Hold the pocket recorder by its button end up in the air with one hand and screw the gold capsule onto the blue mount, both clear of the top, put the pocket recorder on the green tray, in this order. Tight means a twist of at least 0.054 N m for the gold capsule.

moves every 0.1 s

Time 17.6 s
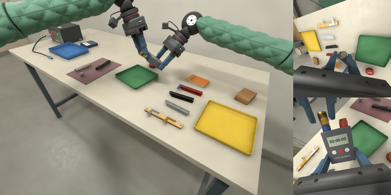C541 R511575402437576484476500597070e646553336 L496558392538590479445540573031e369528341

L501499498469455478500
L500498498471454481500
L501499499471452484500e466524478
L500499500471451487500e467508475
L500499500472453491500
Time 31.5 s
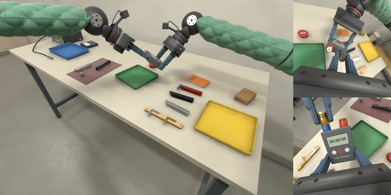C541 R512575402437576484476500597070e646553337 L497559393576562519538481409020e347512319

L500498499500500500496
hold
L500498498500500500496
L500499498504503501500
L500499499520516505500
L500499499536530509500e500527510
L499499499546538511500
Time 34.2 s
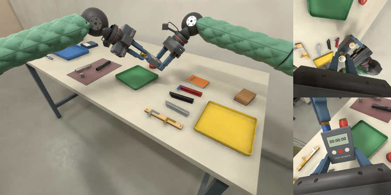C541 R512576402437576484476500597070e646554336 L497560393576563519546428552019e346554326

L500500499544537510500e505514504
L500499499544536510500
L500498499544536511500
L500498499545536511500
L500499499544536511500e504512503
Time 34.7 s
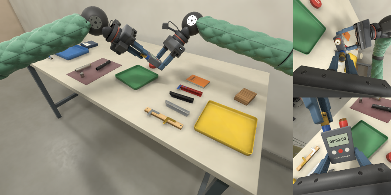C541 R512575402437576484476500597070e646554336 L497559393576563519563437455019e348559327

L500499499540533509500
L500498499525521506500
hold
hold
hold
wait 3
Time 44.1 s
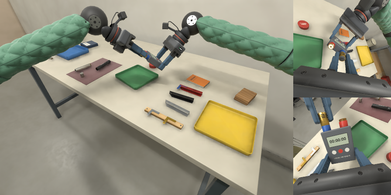C541 R512575402437576484476500597070e646553336 L496559393576562518547466419019e348562328

hold
L500498499500500500512
hold
hold
hold
hold
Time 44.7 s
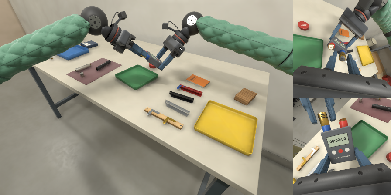C541 R512575402437576484476500597070e646553336 L497559393576562518547467418031e348562328

L500499499489491497500
L500499499472477493500e499496500
L500498499459467490500
L499497499456464490500
L499499499456464490500e501493501
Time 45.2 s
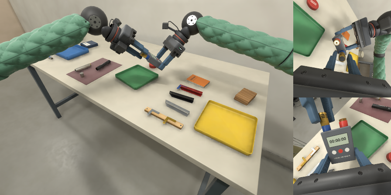C541 R512575402437576484476500597070e646553336 L497559393576562518564431467031e348559327

L500499499455463490500
L500498498455463490500e499490500
L500499498455463489500
L499498499456463489500
L499499499455463490500e500491501
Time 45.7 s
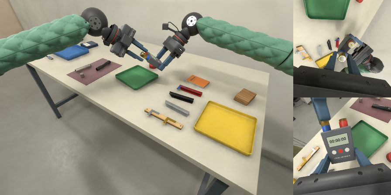C540 R512575402437576484476500597070e646553336 L497560393576562518544429555031e346554326

L500498499455464490500
L500498499455463489500e500489500
L500498499455463489500
L500498499455463490500
L500500499455464490500e503490502
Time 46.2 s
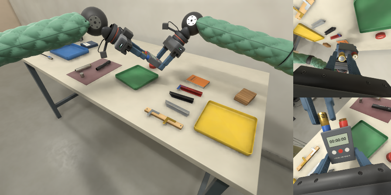C540 R512575402437576484476500597070e647553337 L497559393576562518474503597031e345547325

L500498499456464490500
L500498499456464489500e501488500
L500498498455463489500
L499499498455463489500e502487500
L499499499455463490500
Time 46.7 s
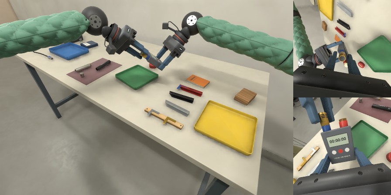C541 R512575402437576484476500597070e646553336 L497559393576562518437564544031e344538324

L500498499455464490500e503487501
L500498499456464489500
L500498499454462489500e502482499
L499498499453461489500
L500498499453461489500
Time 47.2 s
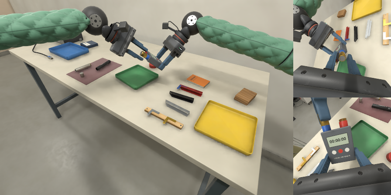C541 R512575402437576484476500597070e646553336 L497559393576562518461567436031e345528322

L500499498453461489500e504481499
L500499498453462489500
L500498499454463489500e507476499
L500499499456464490500
L500498499465471492500e508477499
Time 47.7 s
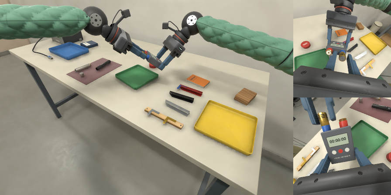C541 R512575402437576484476500597070e646553336 L497559393576562518521503402031e346515319

L500498499481484496500
hold
hold
hold
L499499498500500500496
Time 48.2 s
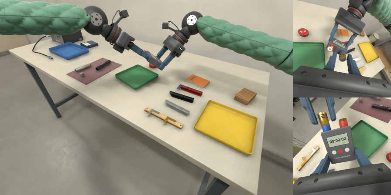C541 R512575402437576484476500597070e646553336 L497559393576562518539478411031e347510318

hold
hold
L500498499
L500498499501500500496
hold
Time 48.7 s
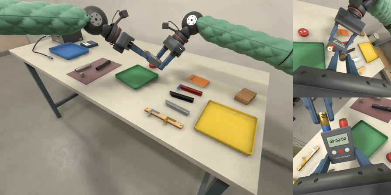C541 R512575402437576484476500597070e646553336 L496559393576562519539478411023e347510318

L500499499500500500496
hold
L500499499500500500496
hold
L500498499509507502496
L500498498526522506500
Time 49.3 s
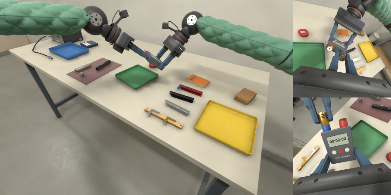C540 R512575402437576484476500597070e646553337 L496559393576562518537482409019e347511318

L500499498541533510505e498531510
L500499499547539511500
L500498499547539511500e500531510
L500499499547539511500
L501499498548540511500e501529509
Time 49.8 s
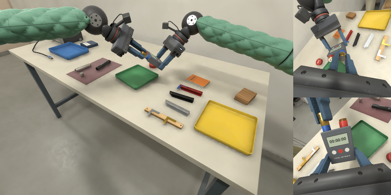C541 R512575402437576484476500597070e646553336 L496559393576563519480550416019e345525321

L501499499546538511500
L500499499545538511500
L500499499545538511500e503526508
L500499499545537510500
L501498498546538511500e504521507
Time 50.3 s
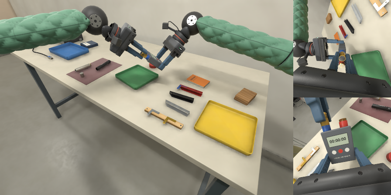C541 R512575402437576484476500597070e646553336 L497559393576563518435574515019e344536323

L501499498545537511500
L501498499545537511500e504517506
L500499499545538511500
L500499499546538511500
L500499499545538511500e505519506
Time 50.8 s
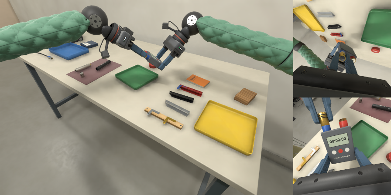C541 R512575402437576484476500597070e646553336 L497559393576563519464517592019e345545325

L500499499546538511500
L501498498545537511500e506515506
L501499498545537511500
L500499498545537511500e504515504
L500500499546538511500
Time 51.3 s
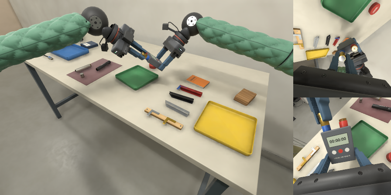C540 R512575402437576484476500597070e647553336 L497559393575563519530442576019e346551326

L500499499545538511500e506515505
L500498499544537511500
L500499498544537510500e504514503
L500499499544537510500
L500498499543536510500
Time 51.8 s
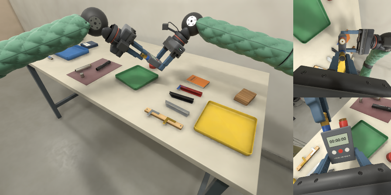C541 R512576402437576484476500597070e647553336 L497560393576563519565426485019e347558327

L500499499542534510500e504513503
L500499499536530508500
L500498499529524507505
L500498499520516505500
L500499499511508502500
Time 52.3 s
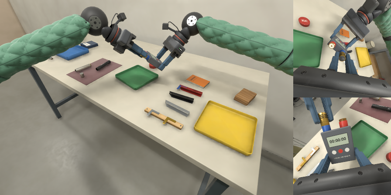C541 R512575402437576485476500597070e647553336 L497559393576563519550462422019e348561327

L500499498504504501500
hold
hold
hold
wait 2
L500498499501500500531
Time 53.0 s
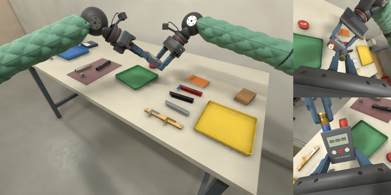C541 R512575402437576484476500597070e647553336 L497560393576563518548465419019e348562327

hold
L500499499500500500500
L500499499
L499497499
L495494497
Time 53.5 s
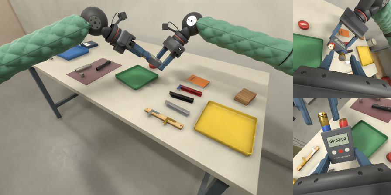C541 R512575402437576484476500597070e646553336 L496559393576563519548466419050e348562327

L488489495
L478483493e489495490
R499498500500499500500 L469478491e483493484
R497500503501498497500 L461479488e477495477
R494502508503497494500 L455481486500501500500e475499473
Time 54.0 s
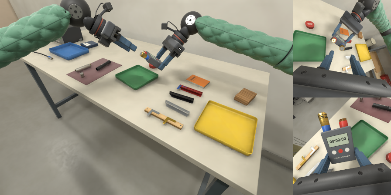C541 R511576403439578484474500597070e645553337 L482551389576563519548466419050e340558320

R489507516505494489500 L450484484e472501468
R485510522507491484500 L452486484e474501468
R482511527509489480500 L461489487
R482511529510489479500 L476493491
R481512532510488478500 L490496495
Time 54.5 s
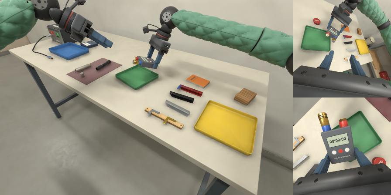C540 R504582416469594488457498590070e627544350 L464545383576562518548466419050e328557305

R482513533510488478500e438479529
R482514531509490480500e441481524
R484514528508492484500 L501498499
R486517522505494490500
R490516515503497496500
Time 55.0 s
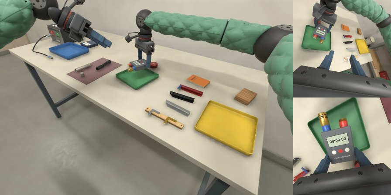C541 R495590430497600497444501583070e603536360 L464545383576563518548466419050e328557304

R494514509
R497508505501500500500
R498503502
hold
hold
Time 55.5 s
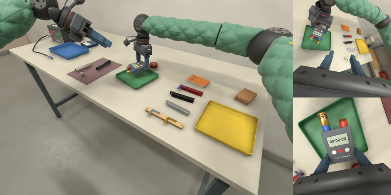C541 R493594433498600498444501583070e599538361 L464545383576563518548466419050e328557304

hold
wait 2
R502497499
R504497498 L503499499
R504497498
R503498499
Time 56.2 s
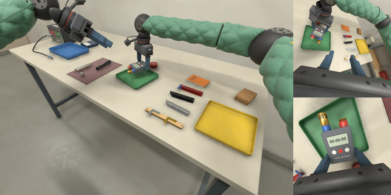C541 R494594432498600498444501583070e600538361 L464545383576563518548466419050e328557304

L501498499
hold
hold
R500501499
R499506498
R499512498
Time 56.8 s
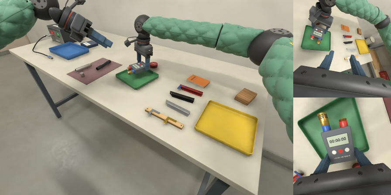C541 R494595432498600498444501583070e600539361 L464545383576563518548466419050e328557304

R499516499e494511502
R500516499
R500512499
R501508499
R501504499
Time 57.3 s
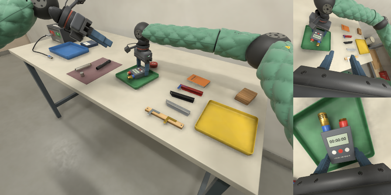C541 R493603432498600498444501583070e599542362 L464545383576563518548466419050e328557304

R501501499
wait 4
R500499499
hold
hold
R501499499500500500518
hold
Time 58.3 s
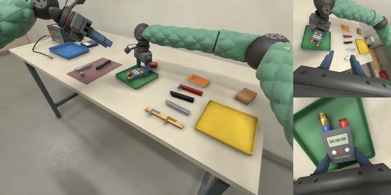C541 R493604433497600498444500583070e599543362 L464545383576563518548466419050e328557304

hold
hold
hold
R500494498
R500488498
